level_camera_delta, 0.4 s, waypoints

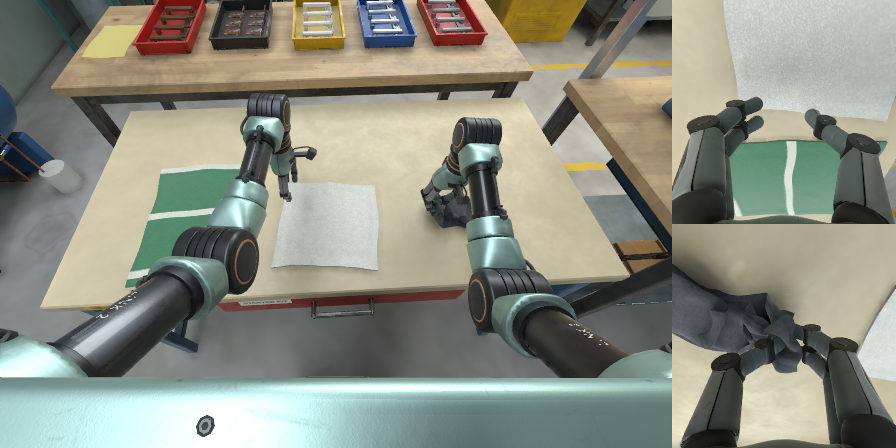R 264 644 461, -4 100 2, -99 -4 -16, 0, tips 0 -5 141, 12 9 145, -12 9 145. L -124 625 502, 3 100 0, 0 0 -100, 46, tips 0 32 145, 12 -31 147, -12 -31 147. Base. Head 0 58. Camera 1509, 0 85 53, 100 0 0

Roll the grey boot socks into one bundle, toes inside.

R573466508502517531500t500518489i500482492m500483492 L501500500500500500501t500500500i500500500m500500500 B500500500
